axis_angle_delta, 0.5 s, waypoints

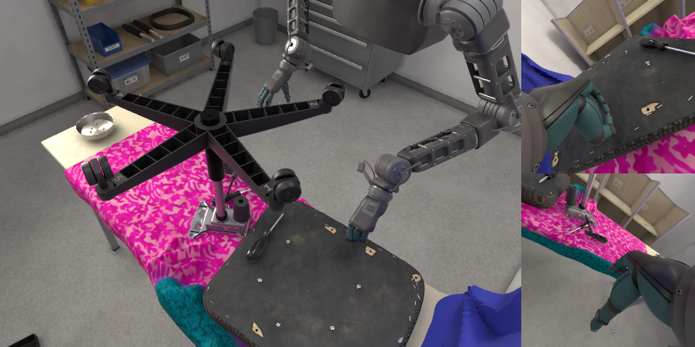R 162 -282 136, 0 0 -100, 100 0 0, 96, tips 15 -12 123, 21 106 124, 4 106 125, -13 107 122. L 353 319 113, 9 2 -100, -95 -30 -9, 0, tips 18 -35 106, 19 -53 108, 6 -44 65, -10 -42 58. Base. Camera 940 679 1023, -41 -56 -71, -81 59 0

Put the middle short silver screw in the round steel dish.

right position: 0.0 0.0 0.0; thumb: 0.0 0.0 0.0; index: 0.0 0.0 0.0; middle: 0.0 0.0 0.0; ring: 0.0 0.0 0.0
left position: -10.0 -8.2 2.4; rotation: 0.01 0.00 -1.00 34.1; thumb: 0.1 -0.2 -0.1; index: 0.1 0.4 -0.2; middle: 0.0 0.0 0.0; ring: 0.0 0.1 0.1
base: 0.0 0.0 0.0
